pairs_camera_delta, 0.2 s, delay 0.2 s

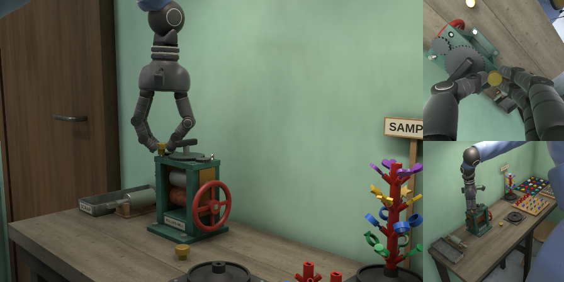R -107 3 1002, -5 98 17, -99 -6 9, 15, tips 0 -20 176, 15 17 177, -15 17 178. Camera 1172, -1 -99 -15

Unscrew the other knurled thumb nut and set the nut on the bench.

position x=-2 y=-1 z=+3 rotation rx=+0.3 ry=-39.8 rz=-6.4 grip=-15 thumb thumb_x=+0 thumb_y=+15 thumb_z=-6 index index_x=+0 index_y=-9 index_z=-3 middle middle_x=+0 middle_y=-10 middle_z=-4
